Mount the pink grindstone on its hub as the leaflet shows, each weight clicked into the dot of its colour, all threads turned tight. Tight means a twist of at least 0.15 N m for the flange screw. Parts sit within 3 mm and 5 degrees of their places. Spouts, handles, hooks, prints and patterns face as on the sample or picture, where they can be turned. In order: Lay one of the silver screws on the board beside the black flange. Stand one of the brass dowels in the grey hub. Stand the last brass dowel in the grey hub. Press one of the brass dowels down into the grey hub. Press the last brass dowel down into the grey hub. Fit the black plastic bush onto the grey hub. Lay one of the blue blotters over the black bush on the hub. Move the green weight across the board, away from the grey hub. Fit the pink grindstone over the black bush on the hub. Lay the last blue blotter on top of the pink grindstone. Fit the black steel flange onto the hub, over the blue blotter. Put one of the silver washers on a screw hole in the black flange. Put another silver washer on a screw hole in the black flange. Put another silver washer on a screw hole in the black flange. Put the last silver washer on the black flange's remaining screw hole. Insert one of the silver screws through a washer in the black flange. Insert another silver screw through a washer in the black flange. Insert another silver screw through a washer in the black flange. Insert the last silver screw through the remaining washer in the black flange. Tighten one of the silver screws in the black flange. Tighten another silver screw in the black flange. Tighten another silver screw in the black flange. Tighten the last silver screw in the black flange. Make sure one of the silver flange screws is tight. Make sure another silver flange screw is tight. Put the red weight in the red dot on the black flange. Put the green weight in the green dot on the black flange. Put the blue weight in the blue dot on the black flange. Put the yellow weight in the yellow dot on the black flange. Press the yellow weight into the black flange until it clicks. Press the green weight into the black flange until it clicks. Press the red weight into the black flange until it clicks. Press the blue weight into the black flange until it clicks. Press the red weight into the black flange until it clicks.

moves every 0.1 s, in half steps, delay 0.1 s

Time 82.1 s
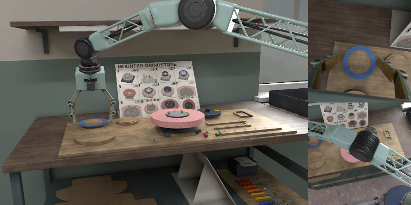C513 R430587559493597525597501524146e542479492

hold
hold
R500500500500500500496
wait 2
R500494500
R500484500
R500458500
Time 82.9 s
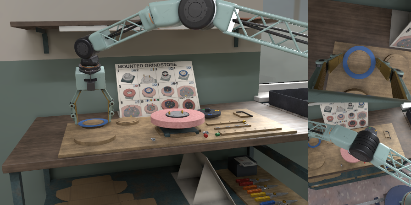C513 R430587559493597525597501524133e542479492

R504436501498502499500
R519420501498508499500
R537422504496516499500
R565438504496528500500
R588464505494540500500
